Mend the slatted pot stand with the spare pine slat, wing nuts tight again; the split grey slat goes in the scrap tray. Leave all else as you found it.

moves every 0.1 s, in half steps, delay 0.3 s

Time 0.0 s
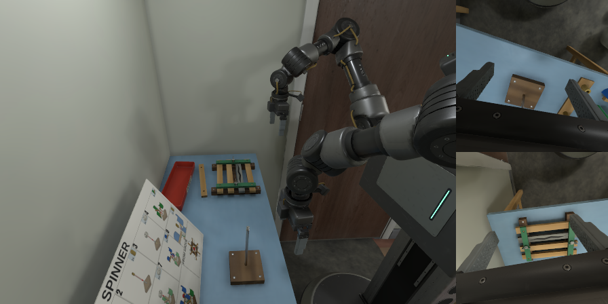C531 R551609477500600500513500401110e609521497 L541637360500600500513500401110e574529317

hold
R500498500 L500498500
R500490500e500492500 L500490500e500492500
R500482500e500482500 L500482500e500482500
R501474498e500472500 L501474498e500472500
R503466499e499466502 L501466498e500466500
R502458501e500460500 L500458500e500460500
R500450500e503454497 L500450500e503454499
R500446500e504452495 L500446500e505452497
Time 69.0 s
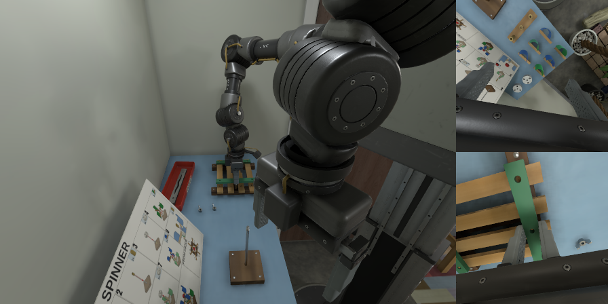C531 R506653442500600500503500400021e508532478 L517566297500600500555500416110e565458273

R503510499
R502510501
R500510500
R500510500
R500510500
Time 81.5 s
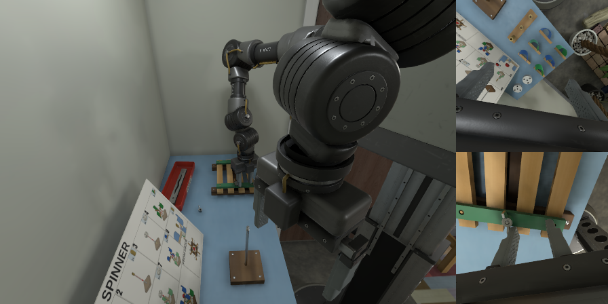C531 R514656440500600501591499541041e509535478 L517566297500600500554500416110e565458273

R507500549
R533500532
R544498506
R544498481
R533500458
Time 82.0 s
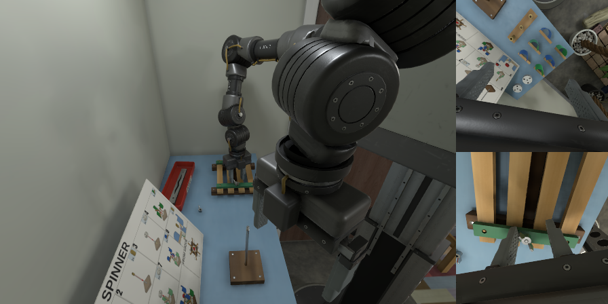C531 R509656448500600500591500541043e510530480 L517566297500600500555500416110e565458273

R517500449
R491500453
R466500470e485512487
R457500496
R458500520
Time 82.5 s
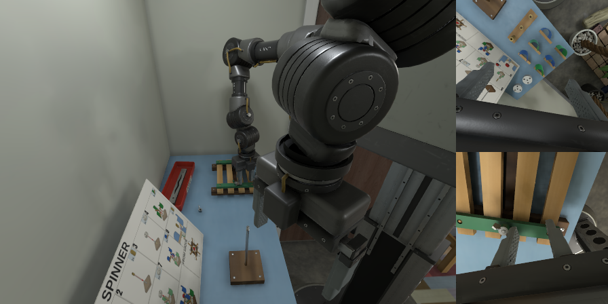C531 R516656443500600500591500541042e509534479 L517566297500600500554500416110e565458273

R473500542
R487500551
R497500539
hold
R497500497
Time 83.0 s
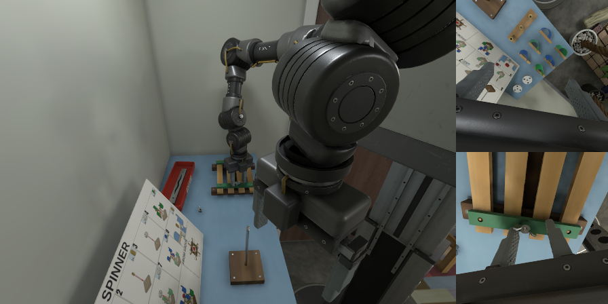C531 R508656445501600500591499541042e508532479 L517567297500600500555500416110e565458273

R492500487502500501496
R492500474
R496502463
R499504472
R499502489
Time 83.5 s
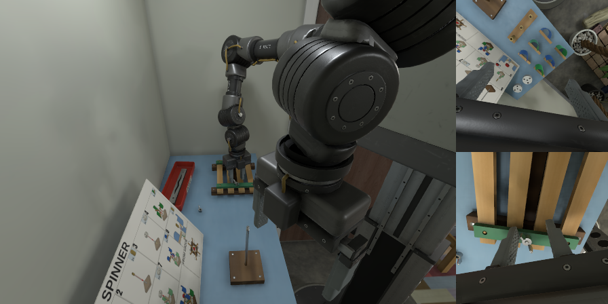C531 R506656446500600500591500541038e508532478 L517566297500600500555500416110e565458273

hold
R500500500500500500492
hold
hold
hold
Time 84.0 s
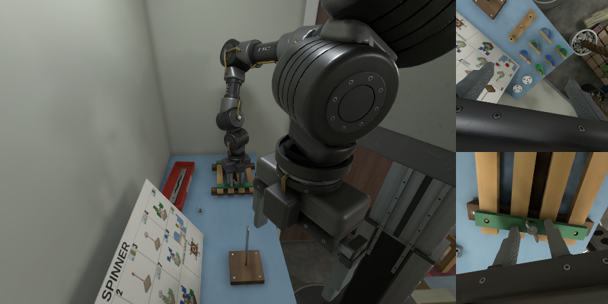C531 R506657442500600500591500541038e507535477 L517566297500600500554500416110e565458273

R500500500500500500470
hold
hold
hold
R500500500500502500500
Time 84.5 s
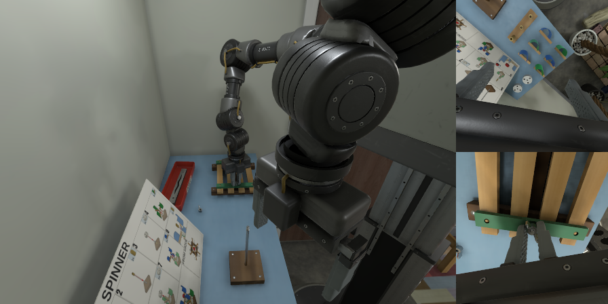C531 R506657442500600500591500541014e507535477 L517566297500600500554500416110e565458273

R500500500500530500500
R500500500500566500500
R500500500500584500500
R501500498500584500500
R501500498500578500500
R501500498500576500500
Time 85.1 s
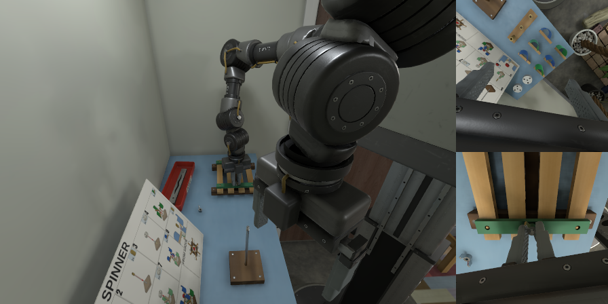C531 R506657442500600500598500518013e507535477 L517566297500600500554500416110e565458273

R500500500500570500500
R500500500500566500500
R500500500500544500500
R500500500500518500500
hold
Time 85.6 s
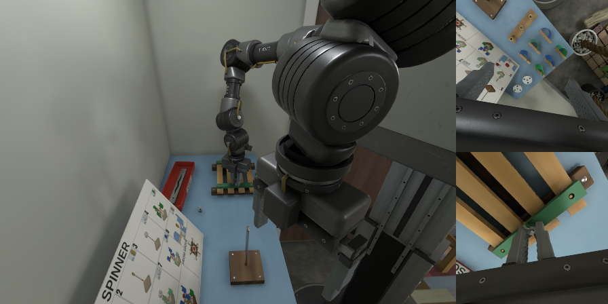C531 R506657442500600500583500444013e508535478 L517566297500600500555500416110e565458273

hold
R500500500500502500519
hold
hold
hold
hold
